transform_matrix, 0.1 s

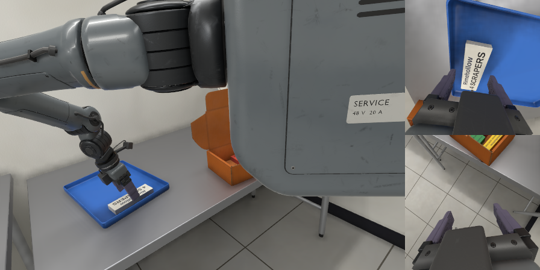R 477 -214 162, 3 49 -87, 100 -5 0, 94. L 336 532 47, 23 -16 -96, 58 82 0, 76. Base. Camera -291 156 490, 92 15 -36, 12 -99 -9
right matrix: 0.041 0.999 0.027 0.477 0.868 -0.049 0.494 -0.214 0.494 0.003 -0.869 0.162; gripper: 0.094
left matrix: -0.785 0.577 0.226 0.336 0.554 0.817 -0.162 0.532 -0.278 -0.001 -0.961 0.047; gripper: 0.076
base: 0.000 0.000 0.000

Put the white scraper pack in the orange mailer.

left matrix: -0.785 0.576 0.228 0.338 0.553 0.817 -0.160 0.529 -0.279 0.000 -0.960 0.025; gripper: 0.068
